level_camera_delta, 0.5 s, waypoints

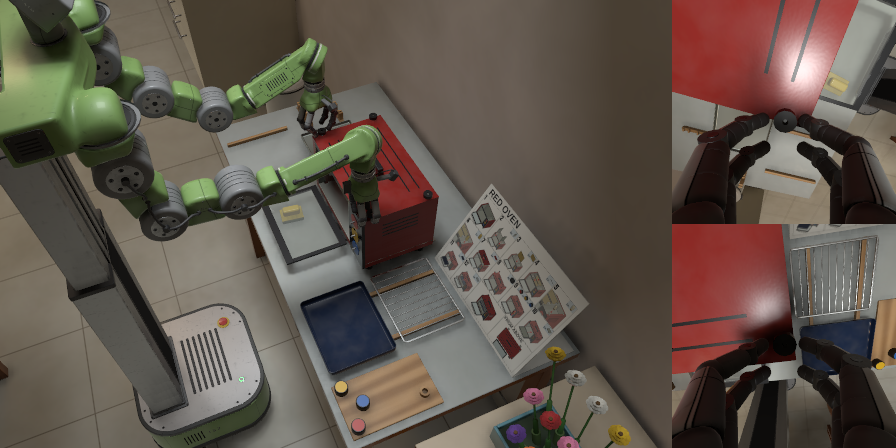R 21 1184 1013, 0 100 0, 28 0 -96, 32, tips 18 -24 147, 18 24 146, -18 24 146, -18 -24 147. L -106 1183 1366, 0 100 0, -79 0 -61, 32, tips 18 24 147, 18 -24 147, -18 -24 146, -18 24 147. Base. Camera 1442, -3 77 64, 100 5 0

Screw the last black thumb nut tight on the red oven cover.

R503500494500453500501t500500500i500500500m500500500r500500500 L496500494500454501501i500500500m500500500r500499500 B500500500
